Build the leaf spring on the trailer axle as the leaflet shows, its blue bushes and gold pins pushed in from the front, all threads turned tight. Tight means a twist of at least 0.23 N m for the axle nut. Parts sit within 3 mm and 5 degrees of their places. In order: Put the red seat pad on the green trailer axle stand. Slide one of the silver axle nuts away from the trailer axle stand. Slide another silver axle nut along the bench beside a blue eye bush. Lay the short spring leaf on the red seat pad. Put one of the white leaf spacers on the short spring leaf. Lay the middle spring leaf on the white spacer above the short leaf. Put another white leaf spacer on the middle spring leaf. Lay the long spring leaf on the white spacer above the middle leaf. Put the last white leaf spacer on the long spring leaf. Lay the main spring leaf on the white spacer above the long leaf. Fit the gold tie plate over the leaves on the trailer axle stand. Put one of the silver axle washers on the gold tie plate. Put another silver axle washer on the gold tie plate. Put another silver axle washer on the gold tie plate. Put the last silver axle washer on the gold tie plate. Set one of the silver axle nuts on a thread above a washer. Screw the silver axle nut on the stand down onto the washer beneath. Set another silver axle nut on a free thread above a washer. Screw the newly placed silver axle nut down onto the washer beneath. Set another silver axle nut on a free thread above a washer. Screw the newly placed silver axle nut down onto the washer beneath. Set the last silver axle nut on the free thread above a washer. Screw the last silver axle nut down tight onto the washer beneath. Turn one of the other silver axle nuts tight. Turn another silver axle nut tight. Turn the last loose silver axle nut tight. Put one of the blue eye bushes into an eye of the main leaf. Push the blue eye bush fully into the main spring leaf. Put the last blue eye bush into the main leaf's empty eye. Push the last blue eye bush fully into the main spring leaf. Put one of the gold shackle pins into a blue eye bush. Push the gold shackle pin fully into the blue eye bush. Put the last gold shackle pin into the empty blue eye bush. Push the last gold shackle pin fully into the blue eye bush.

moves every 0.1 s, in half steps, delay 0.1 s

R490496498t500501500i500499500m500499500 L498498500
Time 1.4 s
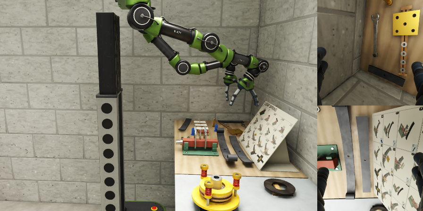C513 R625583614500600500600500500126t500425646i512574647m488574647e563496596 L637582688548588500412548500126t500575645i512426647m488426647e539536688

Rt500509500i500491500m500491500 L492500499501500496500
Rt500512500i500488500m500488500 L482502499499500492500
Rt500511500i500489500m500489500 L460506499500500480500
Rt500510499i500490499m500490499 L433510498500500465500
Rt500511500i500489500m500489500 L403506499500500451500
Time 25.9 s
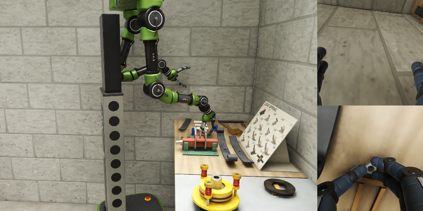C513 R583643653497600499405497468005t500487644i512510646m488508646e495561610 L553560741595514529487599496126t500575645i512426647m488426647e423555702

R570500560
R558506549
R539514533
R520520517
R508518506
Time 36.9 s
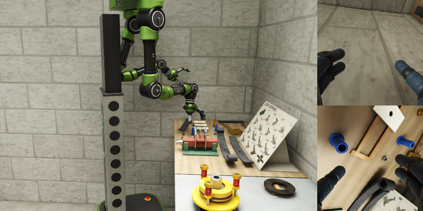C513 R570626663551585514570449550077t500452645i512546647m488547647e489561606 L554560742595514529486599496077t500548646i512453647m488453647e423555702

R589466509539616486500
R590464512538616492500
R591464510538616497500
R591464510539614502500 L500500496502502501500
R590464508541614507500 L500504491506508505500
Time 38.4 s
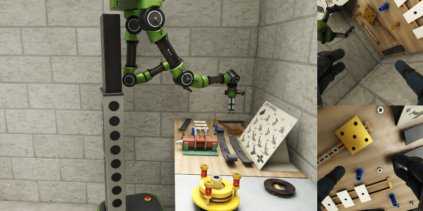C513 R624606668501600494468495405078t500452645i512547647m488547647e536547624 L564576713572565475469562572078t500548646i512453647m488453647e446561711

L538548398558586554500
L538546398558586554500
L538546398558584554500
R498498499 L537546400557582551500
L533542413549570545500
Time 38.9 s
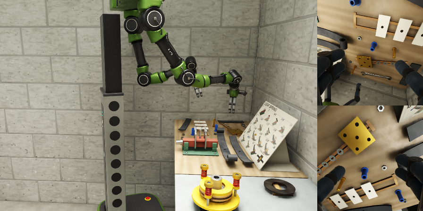C513 R625605668499600498463498407078t500452645i512547647m488547647e538546624 L572587692523595480508519598078t500548646i512453647m488453647e475559707

L523532433536554534500
L512520459523534521500
L503508481
L498502495
L497498501500502500500
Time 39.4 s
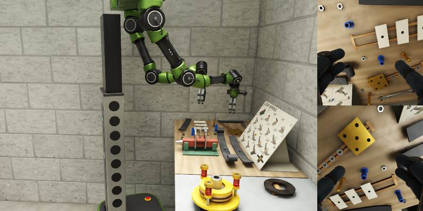C513 R626605668499600498463498407078t500452645i512547647m488547647e538546624 L576593681499600498537502593078t500548646i512453647m488453647e491554698

hold
hold
hold
B505498505
R497498501 B514494514
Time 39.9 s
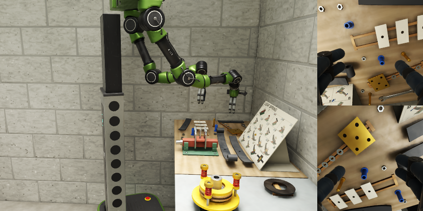C513 R626605668499600498463498407078t500452645i512547647m488547647e538546624 L576593681499600498537502593078t500548646i512453647m488453647e491554698

B526490526
B535487535
B543484543
B549482548
B552481551
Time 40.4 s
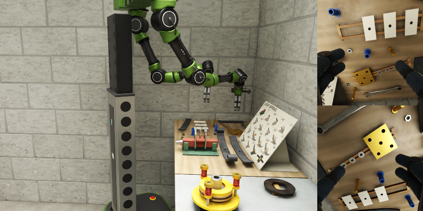C513 R640605686499600498474498403078t500452645i512547647m488547647e555546631 L589592694500600498527502596078t500548646i512453647m488453647e501554700

B552481552
B550482550
B545483546
B539486539
B530489531
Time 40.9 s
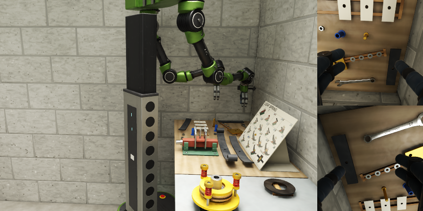C513 R659605718500600498491498400078t500452645i512547647m488547647e584546649 L607593717500600498509502600078t500548646i512453647m488453647e519554708

B521492521
B510496510
hold
hold
hold
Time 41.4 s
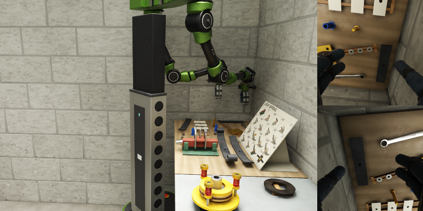C513 R663605728500600498496498400078t500452645i512547647m488547647e594546657 L611593724500600498504502600078t500548646i512453647m488453647e525554712

hold
hold
hold
hold
hold
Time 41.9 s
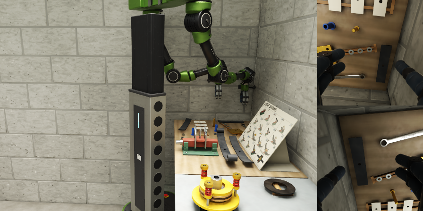C513 R663605728500600498496498400078t500452645i512547647m488547647e594546658 L611593724500600498504502600078t500548646i512453647m488453647e525554712

hold
hold
hold
hold
R499502501 L499502501
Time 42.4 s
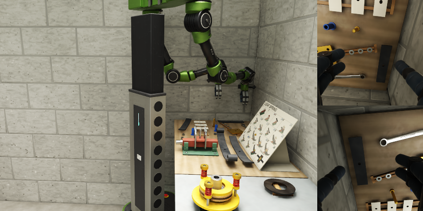C513 R662605728500600498496498400078t500452645i512547647m488547647e594546657 L611592724500600498504502600078t500548646i512453647m488453647e525554712

R497510500e503510503 L497512500e503512500
R497526500e503528503 L496526498e503528500
R496544498e503544503 L496546498e503546500
R497560500e503550503 L497560500e501554501
R499564499e503552503 L499566501e501554501
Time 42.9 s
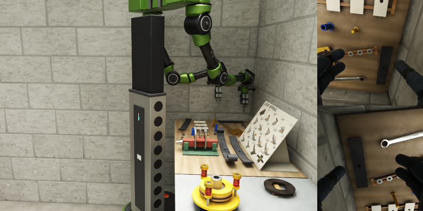C513 R662610728500600498496498400078t500452645i512547647m488547647e594550657 L611598724500600498504502600078t500548646i512453647m488453647e525558712

R499560499e503552503 L499560501e501554501
R499554499e503552503 L497554500e503554500
R497552500e503552503 L496552498e503554500
R497550500e503552503 L496552498e503554500
R497548500e503552503 L497548500e504552502
